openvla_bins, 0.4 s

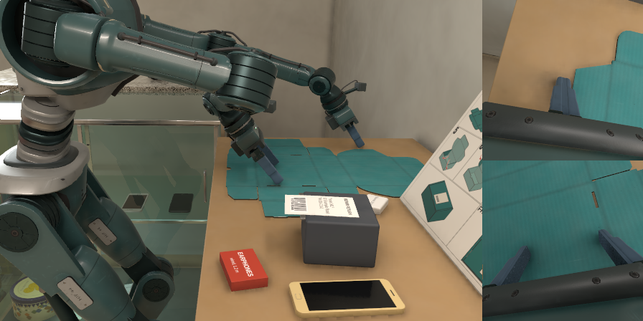R 79 19 1072, 61 75 26, 0 33 -94, 110. L 334 -51 1291, 55 78 30, 1 35 -94, 0. Base. Camera 1204, 1 -95 -32

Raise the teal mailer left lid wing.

128 132 129 128 128 128 255 128 131 129 128 128 127 0 128 128 128
